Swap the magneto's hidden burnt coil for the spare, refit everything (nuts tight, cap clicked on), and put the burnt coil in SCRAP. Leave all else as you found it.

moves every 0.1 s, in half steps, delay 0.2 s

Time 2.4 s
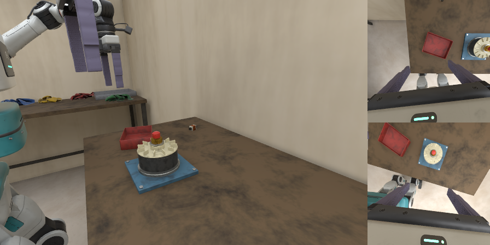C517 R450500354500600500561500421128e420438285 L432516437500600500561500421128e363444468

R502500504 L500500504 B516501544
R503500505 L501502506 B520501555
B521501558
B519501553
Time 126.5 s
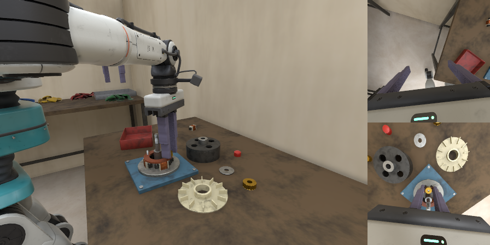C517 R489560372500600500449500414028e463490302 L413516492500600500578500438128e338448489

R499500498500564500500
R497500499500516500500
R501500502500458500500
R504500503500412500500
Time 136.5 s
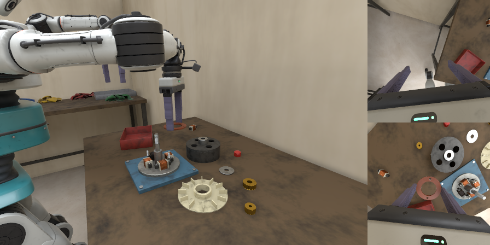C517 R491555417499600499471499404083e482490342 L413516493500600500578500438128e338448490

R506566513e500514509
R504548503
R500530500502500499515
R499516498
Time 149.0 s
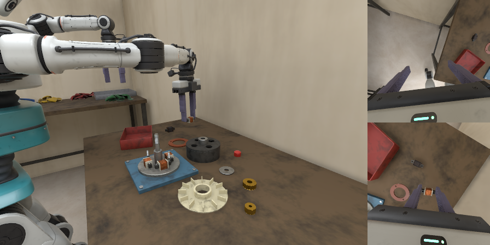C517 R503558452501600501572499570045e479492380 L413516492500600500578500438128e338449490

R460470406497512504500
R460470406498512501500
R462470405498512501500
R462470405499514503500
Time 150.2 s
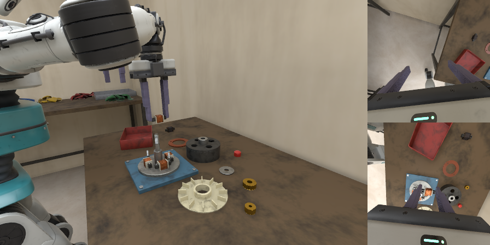C517 R478539391501600501587499549045e474488318 L413516493500600500578500438128e338448490

R499576498
R500562500
R499544498
R499528498
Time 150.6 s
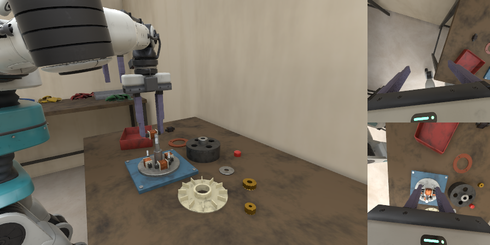C517 R475550384499600500588501547045e469489310 L413516493500600500578500438128e338448490

R500512500
hold
R500500500
hold
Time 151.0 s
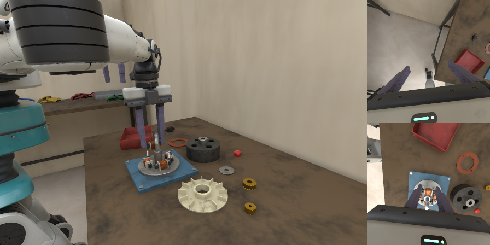C517 R475557384500600500588500547045e469489309 L413516493500600500578500438128e338448490

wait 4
R501502502
R501504502
R500508500
R499510498
R499512498
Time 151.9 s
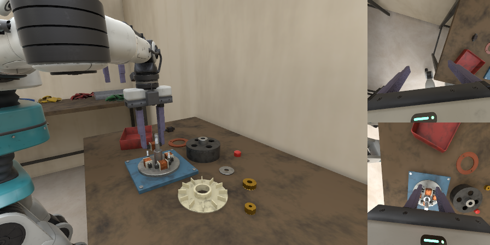C517 R475558384500600500588500547045e469490309 L413516493500600500578500438128e338448490

R500512500
R501510502
R500510500
R500510500
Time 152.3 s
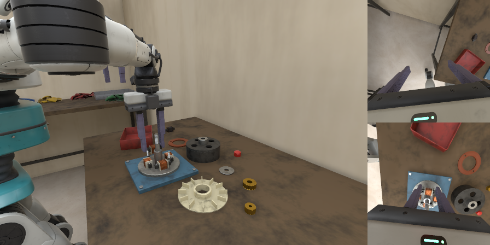C517 R475561384499600500588501547045e469490309 L413516492500600500578500438128e338448490

R500510500
R500510500
R500512500
R500512500
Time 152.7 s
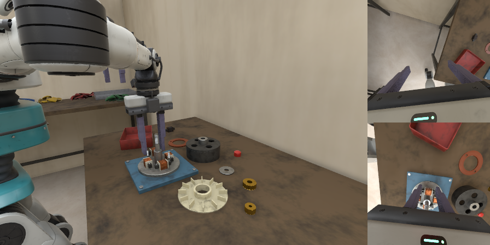C517 R475563384499600500588501547045e469490309 L413516492500600500578500438128e338448490

R500510500
R500510500499500498510
R500508500
hold
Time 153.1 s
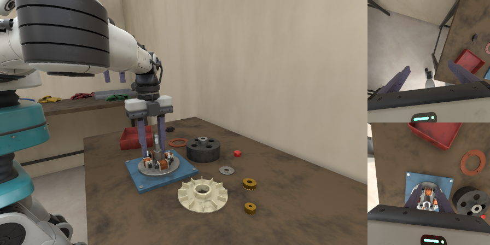C517 R475565384500600500588500547045e469490310 L413516492500600500578500438128e338448490

hold
hold
hold
R500476500
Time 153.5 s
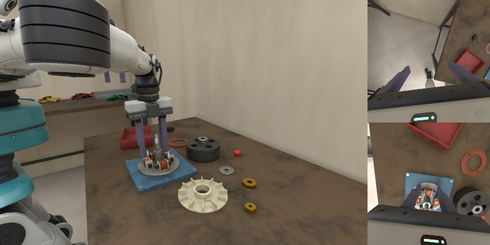C517 R475566384500600499588500547055e469490310 L413516493500600500578500438128e338448490

R500450500
R500430500
R500418500
R500412500
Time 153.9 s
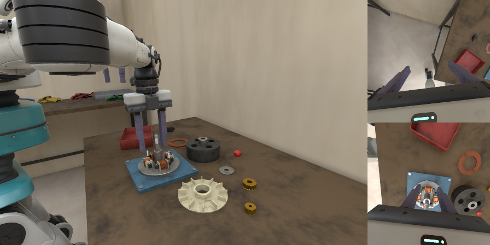C517 R475559384500600500588500547055e469490309 L413516493500600500578500438128e338448490

R503416505501498502540
R515446535500484500540
R530484565500468500540e541492569 Le502500499
R539520583498454501540
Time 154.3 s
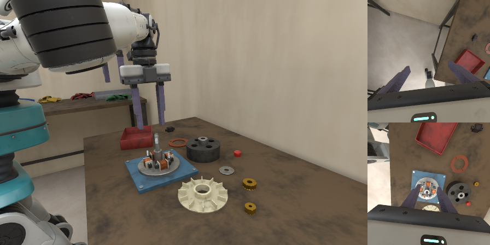C517 R476541385500600501587499549055e470489310 L413516492500600500578500438128e338448490

R542540589500444500535
R540552590500438500500
R542554589502438499500
R539558583502444499500
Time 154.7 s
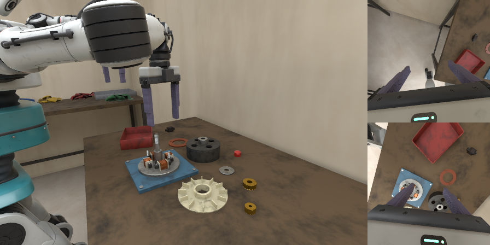C517 R484545403499600499563501577098e478488327 L413516492500600500578500438128e338448490

R534562573502454499500
R523564551504474498500
R514562529503490496500
R506550513501498497500e501508511
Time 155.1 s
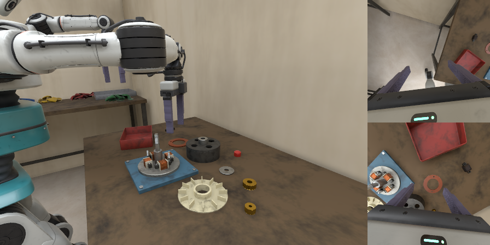C517 R492558420499600499530501595098e483491345 L413516493500600500578500438128e338448490

R503534505e500504504
R501516502
hold
hold
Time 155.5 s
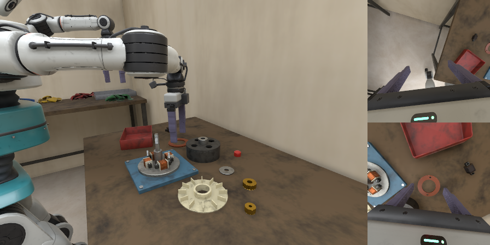C517 R493567423500600500528500596098e483494349 L413516493500600500578500438128e338448490

hold
hold
R500512500
R498524501
R498526501
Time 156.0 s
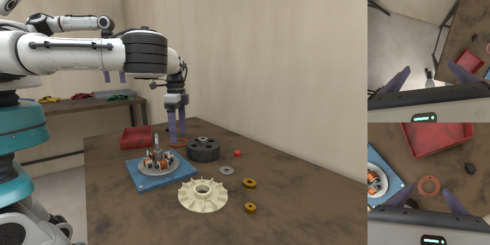C517 R493567423500600500528500596098e483494349 L413516492500600500578500438128e338448490

R500520500
R500510500
hold
hold
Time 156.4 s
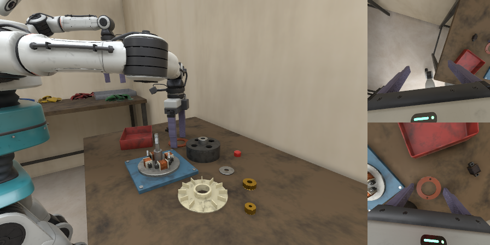C517 R493572423500600500528500596098e483496349 L413516493500600500578500438128e338448490

R500500500500500500460
R500500500500500500460
R500500500500500500460
R500500500500500500460
R500500500500500500490
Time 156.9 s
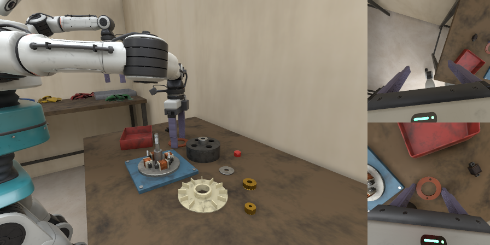C517 R493573423500600500528500596083e483496349 L413516493500600500578500438128e338448490

R500500500500500500490
R500500500500500500490
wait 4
R500480500
R499456498
R497430486
R494418474500506500500
